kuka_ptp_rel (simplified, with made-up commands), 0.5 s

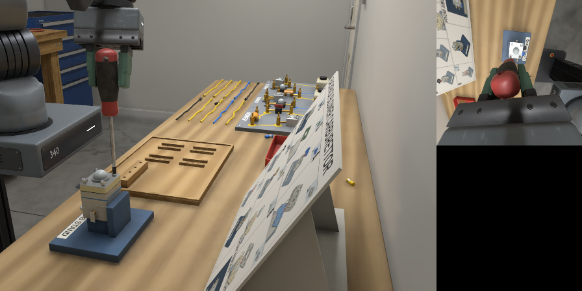R joints 27 7 109 -18 54 60, 420 -238 1081, 5 -31 -95, -98 -21 2, 33. Torso joints 504. Base. Camera 707 -832 1221, -18 92 -36, 98 20 1

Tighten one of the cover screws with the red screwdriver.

PTP_REL {A1 -1.35, A2 4.42, A3 -5.62, A4 -1.59, A5 8.52, A6 23.85}
GRIP(0.0)
